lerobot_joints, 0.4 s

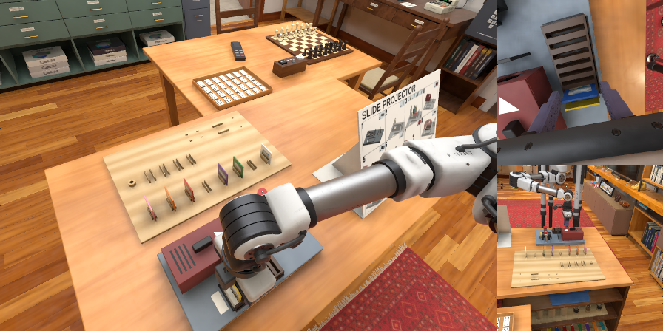R joints 42 92 -100 136 -96 82 -16, 539 140 72, 0 0 -100, -94 -34 0, 60. Torso joints 667. Base. Camera 402 205 578, 62 -24 -75, -26 -96 9
{"j1.pos": 42.1, "j2.pos": 92.0, "j3.pos": -100.4, "j4.pos": 136.0, "j5.pos": -96.0, "j6.pos": 81.6, "j7.pos": -15.7, "grip.pos": 55, "t1.pos": 666.9, "forward.pos": 0.0, "left.pos": 0.0, "turn_left.pos": 0.0}

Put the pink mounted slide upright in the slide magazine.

{"j1.pos": 42.3, "j2.pos": 93.8, "j3.pos": -96.7, "j4.pos": 136.2, "j5.pos": -92.1, "j6.pos": 82.9, "j7.pos": -16.1, "grip.pos": 60, "t1.pos": 667.0, "forward.pos": 0.1, "left.pos": 0.1, "turn_left.pos": 0.0}
